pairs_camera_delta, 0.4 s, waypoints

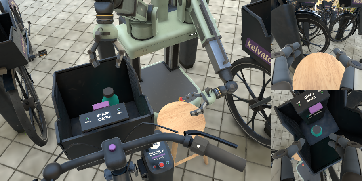R -108 -102 878, 0 92 40, -99 -7 16, 66, tips 0 -42 145, 12 41 146, -12 41 147. L 292 83 1282, -91 41 7, -26 -70 67, 92, tips 0 55 145, 12 -54 147, -12 -54 147. Camera 1639, -8 -68 -73

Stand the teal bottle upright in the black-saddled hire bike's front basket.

R: position x=-1 y=-39 z=-17 rotation rx=+0.2 ry=+0.0 rz=+0.0 grip=+1 thumb thumb_x=+0 thumb_y=+1 thumb_z=+0 index index_x=+0 index_y=+0 index_z=+0 middle middle_x=+0 middle_y=+0 middle_z=+0 | L: position x=+0 y=+0 z=+0 grip=+1 thumb thumb_x=+0 thumb_y=+0 thumb_z=+0 index index_x=+0 index_y=+0 index_z=+0 middle middle_x=+0 middle_y=-1 middle_z=+0
